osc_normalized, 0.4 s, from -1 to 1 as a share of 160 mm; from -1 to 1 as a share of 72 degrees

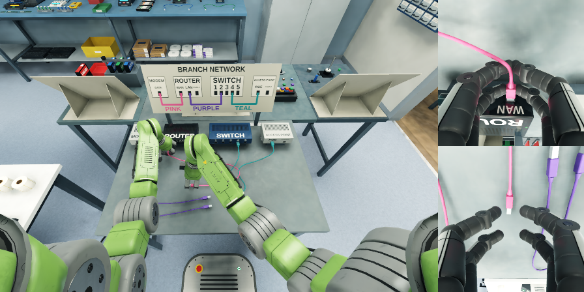R 443 121 69, -1 20 -98, -100 -5 -1, 22, tips 18 -19 146, 18 19 147, -18 19 146, -18 -19 146. L 616 254 46, 30 -1 -95, -1 100 -2, 0, tips 18 6 145, 18 -4 146, -18 -12 146, -18 12 146. Base. Head 0 54. Camera 105 1 788, 59 0 -81, 0 -100 0

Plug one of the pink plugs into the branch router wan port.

[0.000, 0.000, 0.000, 0.000, 0.000, 0.000, 0.65, 0.000, 0.000, 0.000, 0.000, 0.000, 0.000, 0.000, 0.000, 0.000, 0.000, 0.000, 0.000, 0.053, 0.000, 0.002, 0.000, 0.000, 0.000, 1.00, 0.000, 0.000, 0.000, 0.000, 0.000, 0.000, 0.000, 0.000, 0.000, 0.000, 0.000, 0.000, 0.000, 0.000, 0.000, 0.000, 0.000]
